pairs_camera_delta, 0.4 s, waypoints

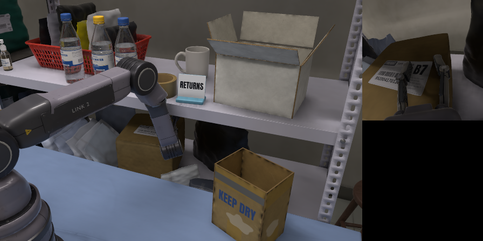R -49 30 1175, -10 -27 96, 100 -1 10, 40. Camera 640, 0 -89 -45

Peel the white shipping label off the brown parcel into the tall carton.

position x=+1 y=+5 z=+6 rotation rx=+0.2 ry=-1.2 rz=-0.3
